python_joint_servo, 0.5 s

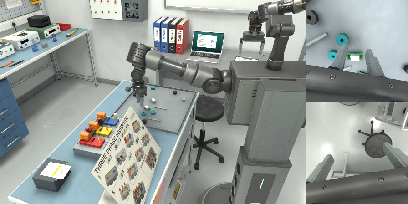R joints 154 -7 -134 95 -28 59 -160, 456 -3 348, 0 0 -100, 0 100 0, 110. L joints 10 113 -42 106 -55 14 45, 266 664 74, -1 0 -100, 82 58 -1, 39. Torso joints 715. Base. Camera -999 424 928, 83 10 -55, 10 -99 -3
right.servo_j([2.689, -0.116, -2.340, 1.665, -0.484, 1.024, -2.785])
right.gripper.move(0.110)
left.servo_j([0.182, 1.974, -0.738, 1.856, -0.963, 0.239, 0.785])
left.gripper.move(0.039)
torso.move(0.715)
base.move(0.000, 0.000, 0.000)

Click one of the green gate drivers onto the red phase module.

right.servo_j([2.690, -0.116, -2.340, 1.665, -0.484, 1.025, -2.785])
left.servo_j([0.097, 1.877, -0.543, 1.905, -1.063, 0.151, 1.159])
